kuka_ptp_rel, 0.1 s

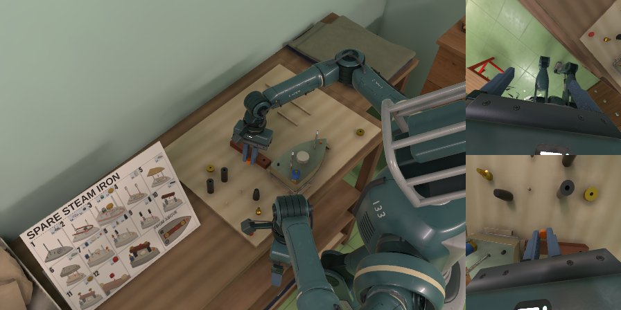R joints 84 49 -92 95 -87 75 -39, 493 -210 67, 2 20 -98, 99 -11 0, 15. L joints -27 132 53 130 -50 79 -115, 300 187 266, 0 0 -100, 0 -100 0, 110. Torso joints 351. Base. Camera 245 739 1361, 18 -58 -79, -95 -31 0

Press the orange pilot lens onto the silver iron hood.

R: PTP_REL {A1 1.27, A2 3.25, A3 -0.17, A4 1.43, A5 1.53, A6 1.31, A7 -4.72}
R: GRIP(0.2)
L: PTP_REL {A1 0.19, A2 -0.04, A3 0.15, A4 -0.24, A5 0.29, A6 0.34, A7 -0.16}
SET_torso({t1 -2.2})
